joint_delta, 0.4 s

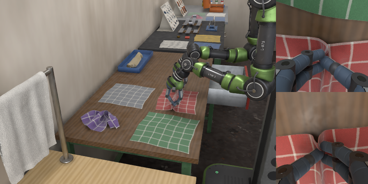R joints -18 -13 112 -14 -60 -159, 433 -133 881, 0 0 -100, -100 1 0, 0, tips 0 -6 145, 12 6 147, -12 5 146. L joints -27 -10 109 -19 -63 -151, 432 77 880, 0 0 -100, 100 -1 0, 0, tips 0 6 145, 12 -4 146, -12 -3 146. Torso joints 724. Base. Camera 250 1348 1585, 26 -86 -45, -96 -28 -3

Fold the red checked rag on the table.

R497483587498429498500t500516492i500488494m500488494 L482493579499425492500t500486493i500511495m500511495
